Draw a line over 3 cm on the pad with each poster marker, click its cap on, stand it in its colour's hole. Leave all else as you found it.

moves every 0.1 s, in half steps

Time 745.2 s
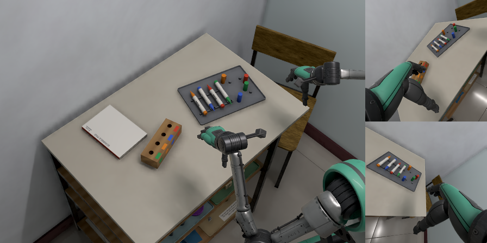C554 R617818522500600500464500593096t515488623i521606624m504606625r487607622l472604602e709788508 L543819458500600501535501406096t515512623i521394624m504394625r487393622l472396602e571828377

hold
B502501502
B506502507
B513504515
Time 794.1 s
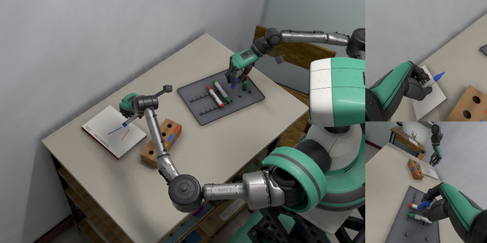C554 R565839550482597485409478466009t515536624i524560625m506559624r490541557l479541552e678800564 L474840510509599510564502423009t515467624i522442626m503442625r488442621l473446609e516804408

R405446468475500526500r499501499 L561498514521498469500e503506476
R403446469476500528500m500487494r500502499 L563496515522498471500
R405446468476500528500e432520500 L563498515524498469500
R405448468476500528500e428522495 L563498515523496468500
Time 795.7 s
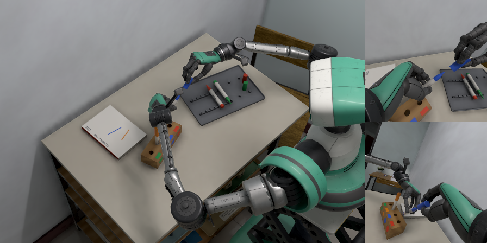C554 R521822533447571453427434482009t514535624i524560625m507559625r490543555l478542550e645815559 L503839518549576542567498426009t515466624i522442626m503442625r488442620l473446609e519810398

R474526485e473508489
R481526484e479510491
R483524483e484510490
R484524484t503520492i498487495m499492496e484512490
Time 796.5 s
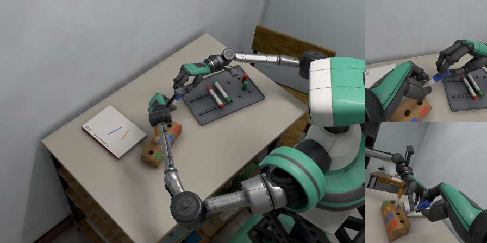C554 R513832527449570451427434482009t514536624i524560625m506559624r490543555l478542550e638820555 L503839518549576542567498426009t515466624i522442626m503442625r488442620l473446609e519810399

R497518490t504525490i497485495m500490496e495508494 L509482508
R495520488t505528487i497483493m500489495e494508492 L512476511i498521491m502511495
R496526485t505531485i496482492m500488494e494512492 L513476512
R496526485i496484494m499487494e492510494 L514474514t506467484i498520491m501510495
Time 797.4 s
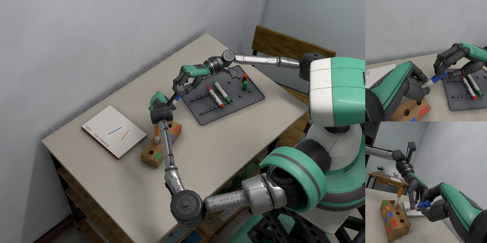C554 R513833527448569451427433483008t515537623i524561625m505559624r490543555l478542550e638821554 L504838519549577541568497427009t509466623i516441626m504441626r488441621l473446609e518810399

R497514487 L506486508
R498508491 L503492503
R499502493 L502498499
R499500496 L499502498
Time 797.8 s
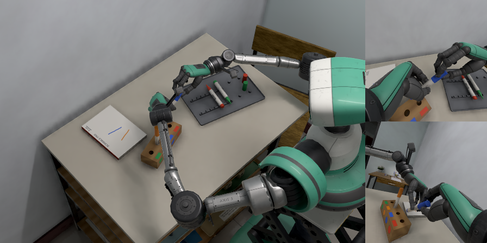C554 R513833527448570451427434483008t515537623i524561625m505560624r490543555l478542550e637820554 L504838519549576542567497426009t510466623i516441626m504441626r488441621l473446609e519810399

R502496499 L499502498
R504494502500498500500 L499502498
R504494502t504526488i498484494m500488494 Lt507467485
Rt503519493i498488496m500491496
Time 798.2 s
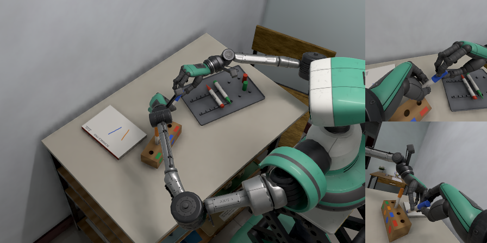C554 R513833527449570450427434482009t515537623i524561626m505560624r490543555l478542550e637820554 L504838518549576543567498426009t511466624i516442626m504442625r488442621l473446609e519810398

Rt503522491i498486495m500490495
Rt503524490i497485495m500489495
Rt504527488i497484494m500488494
Rt503525489i497486495m500489495 Lt503482494i503511496m500505498r500501500
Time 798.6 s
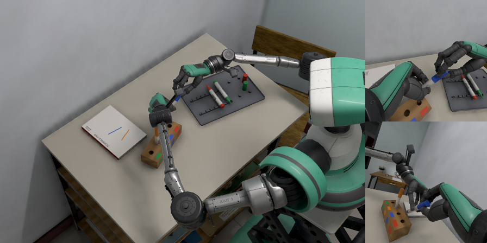C554 R513833527449570450427434482009t515536624i525560626m506560624r490543555l478542550e637820554 L504838518549576543567498426009t511466624i516442625m504442625r488442621l473446609e519810398

R499498498t503523490i497487495m500490495 Lt500499500i500500501m500501500r500501500
R499500498t503522491 Lt500501500i499499500m500499500r500499500l500499500
Rt503521491m500491496 Lt500501500i498498500m500498500r500498500l500498500
Rt502514495i497491497m500494498 Lt500501499i499498499m500498499r500497500l500497500
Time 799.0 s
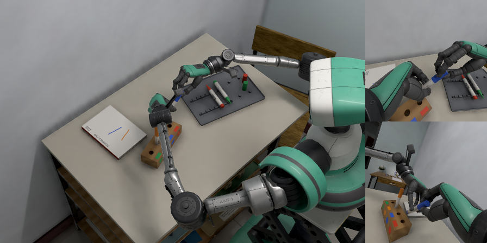C554 R513833526449570450427434482009t515536624i525560626m506560624r490543555l478542550e637820554 L503839518549576543567498426014t511469624i516440626m504440626r488441621l473445609e519810398

Lt500502499i499497499m500497499r500496500l500496500
R506496508502500499500i497492497 L496492495t502506500i501493500m500494500r500492500l500491500
R518492521503502497500m499494497 L488480486500498500500t503505500i502494500r500494500
R510484512509504495500 L486474470496492501500t503503501i503496500l500492500
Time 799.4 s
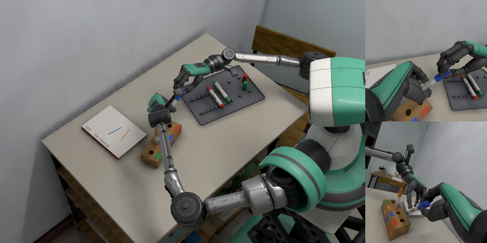C554 R514832528449571451426435482010t515536624i524561626m506560625r490543555l478542550e638820555 L502837517549576543568498426024t512473624i517434625m504434626r488434621l473437609e519810398

R485478479519508489500e488432520 L490480448491482502500l500493500
R468474440528512487500e469392519 L486490446488476502500i503500500l500495500
R477476420530514486500e469362513 L471498459487474500500t501499500r499500501
R492478416528512487500t503517493i499489496m500494497 L459502479486476502500
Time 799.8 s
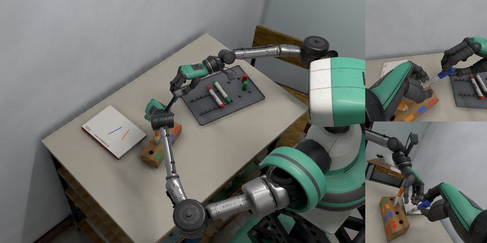C554 R510828521452582467420444477010t515536624i523561626m506560624r490543555l478542550e635801558 L498835508542579544578494437025t514474624i520433625m504433626r488433621l473431609e520806390

R505486431521510488500t503519493i498488496m500492497 L459504495487480500500
R510492447515508490500t503520492e476356468 L463504502490484501500
R512494456514506491500e484412472 L465504506493486501500
R509494455515506490500m500492496e485466482 L465506506491486502500
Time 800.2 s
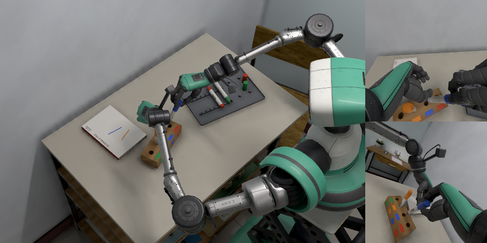C554 R512826510456588481416453475009t515536623i524561626m506559625r490543555l478542550e630774554 L490836507537583543585489448025t515473624i521433625m504433626r487433622l473430609e519805393

R510492447517508489500t502516494i499489496m500494497e485492489 L457504508490482501500
R519490429522512486500t502513496i499491497m500495498e476490481 L440508509486476502500e489492540
R516492426527512485500 L424512512484470503500
R487498453521510485500t502516494i498490496m500494497 L415508511484468503500
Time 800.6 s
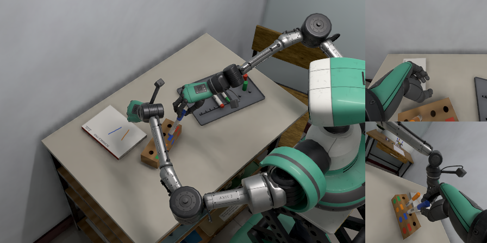C554 R515824498463593498410464475010t516536624i524561626m506560624r490543555l478542550e625771550 L478838509530587540592486463025t515473624i521433625m504433626r487433622l473430609e517804401

R458512488511506485500t502518493i498489496m500493497 L420512510483468501500
R446516514t501514495i498492497m500495498 L431510511486474502500
R457514520499502496500t502516494i498491497m500494497 L451506510488480502500
R478506514 L477504504
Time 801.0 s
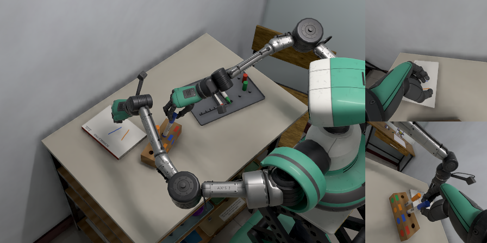C554 R506828498470595503407472476009t515536624i524561625m506560624r490543555l478542550e617771543 L464840511523590536597483482025t515473624i521433625m504433626r487433622l473430609e516804413

Rt502514495m500495497 L496498501
R502496499m500495498
hold
hold
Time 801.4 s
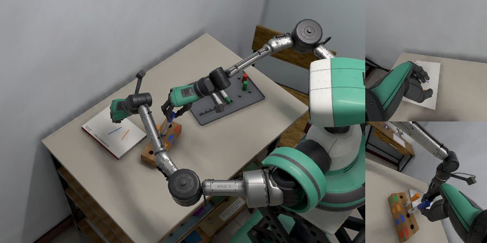C554 R506827498470595503407472477010t515536624i525561625m506560624r490543555l478542550e616771543 L463840511522591536597483483025t515473624i521433625m504433626r487433622l473430609e516804414

hold
hold
hold
R499504498507502496500
R494510500515504493500e484484474
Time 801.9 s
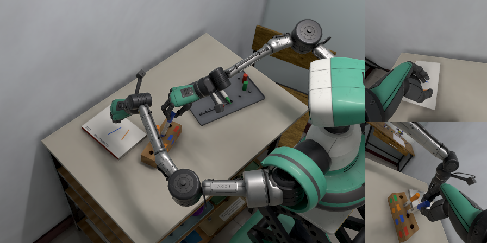C554 R506828499471596504407473477010t515536624i525561625m506560624r490543555l478542550e616771542 L463840511522591536597483483025t515473624i521433625m504433626r487433622l473430609e516804414

R494514500512504493500
R499510498
R504510499
R506506498
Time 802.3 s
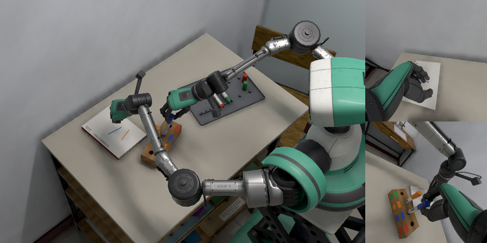C554 R505830499474596510405477477010t515536624i525561625m506560624r490543555l478542550e614770539 L463840511522591536597483483025t515473624i521433625m504433626r487433622l473430609e516803414

R503504500500500497500
R497502503496500493500 L500498500
R482498510493500485500
R469498516489500481500
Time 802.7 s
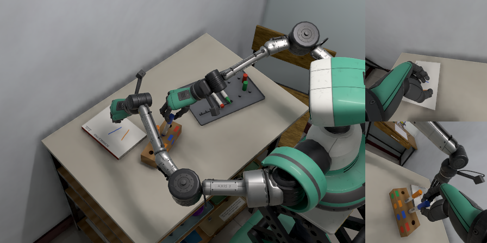C554 R505831499479597508404481478010t515536624i525561625m506560624r490543555l478542550e612771538 L463840511522591536597483483025t515473624i521433625m504433626r487433622l473430609e516803414

R463500518488500476500
R464502517488500479500
R479502510491500486500t502516494m500493497
R493500504t502518493i497489497m500492497
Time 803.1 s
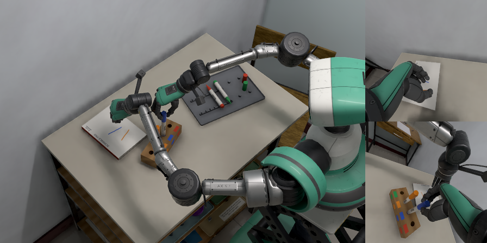C554 R499832502493600500403494478009t515536624i525561625m506560624r490543555l478542550e606779533 L463840511522591536597483483025t515473624i521433625m504433626r487433622l473430609e516803414

Rt502516494i497490497m500493497
Rt502514495i498491497m500495498
hold
hold
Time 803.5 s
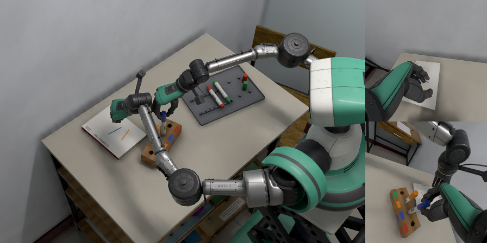C554 R499831502494600500403494479010t516536624i524561626m506560624r490543555l478542550e606779533 L463840511522591536597483483025t515473624i521433625m504433626r487433622l473430609e516803414

hold
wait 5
R500500500
R500510500
R502518499e500520506
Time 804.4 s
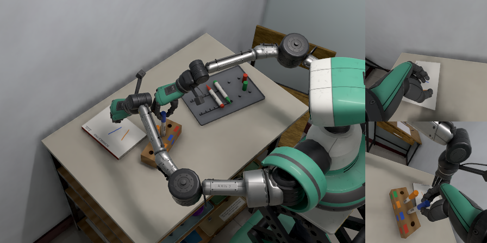C554 R499833502493600500403494479010t516536624i524561626m506560624r490543555l478542550e606779533 L463840511522591536597483483025t515473624i521433625m504433626r487433622l473430609e516803414

R502526499e497526505
R501526502e497526505
R500524500e498524504
R500522500e500520503
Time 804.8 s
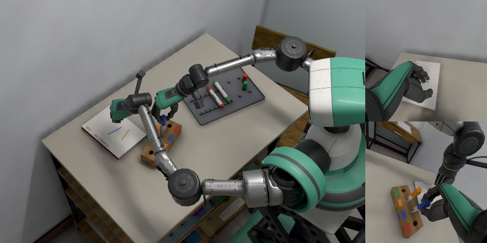C554 R499838502494600500403494479010t516536624i524561626m506560624r490543555l478542550e605784534 L463840511522591536597483483025t515473624i521433625m504433626r487433622l473430609e516804414

R500514500e498514501
R500504500
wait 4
Rt501510497i498493498m500496498 Lt500497500i500502500m500502500r500502500l500503500
Rt500504499i499498499m500498499 Lt501495499i500503499m500502499
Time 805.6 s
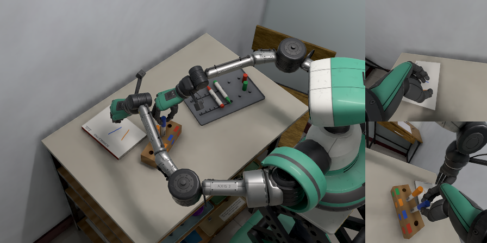C554 R499839502493600500403494479010t516536624i524561626m506560624r490543555l478542550e605786534 L463840511522591536597483483024t515473624i521434625m504434626r487433622l473431609e516804414

Rt500499500i500501500m500501500 Lt500498500i500502500m500502500l500502500
Rt500499500i500501500 Lt501495499i500503499m500502499
Rt500498500i500502500m500502500 Lt501489497i500506499m500504499
Rt500498500i500502500m500503500 Lt500501500i500500501m501500500
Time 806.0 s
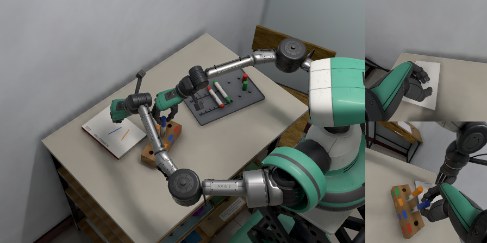C554 R499839502493600500403494479013t515534624i524563626m506562625r490543555l478542550e605786534 L463840511522591536597483483014t516466623i521438624m504437625r487435622l473433609e516804414

Rt500493500i500506500m500506500r500499501l500499501 Li500498501m500499500
Rt500493500m500507500r500499502l500499503 Lt499507502m500498501
Ri499503500m500504501r500498506l501498506
Rt500497501r500499504l500500504
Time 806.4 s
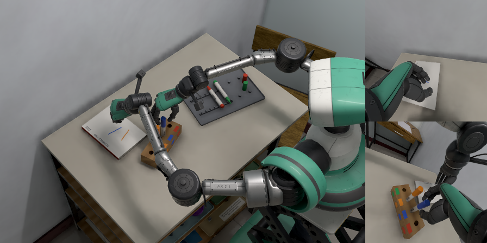C554 R499839502493600500403494479026t515527624i524569626m506568625r490542558l478540553e605786534 L463840511522591536597483483019t515470624i521436625m504436625r487435622l473433609e516804414

Rr500498507l500499503
Rt500499500r500499505l500500502
hold
Rr500500502l501500502
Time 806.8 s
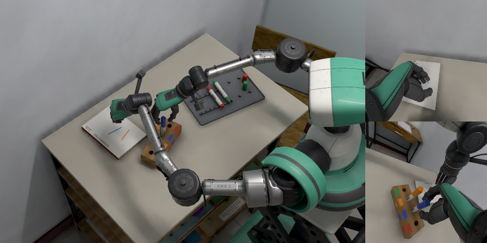C554 R499839502493600500403494479028t515526624i523568626m506568625r490540565l478540557e605786534 L463840511522591536597483483020t515470624i521436625m504436626r487435622l473433609e516804414

R500496500
R500476500l500500502e500500500
R504454502e504498505
R521448519l500500501
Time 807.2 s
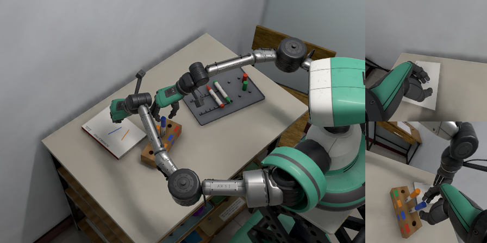C554 R499834502493600500403493479028t515526624i523568626m506568625r490540566l478540559e606786535 L463840511522591536597483483020t515470624i521436625m504436626r487435622l473433609e516803414

R541458536502500499500
R562482558
R575504570500500497500 L505498503
R583518579e581502571 L523500512498496501500
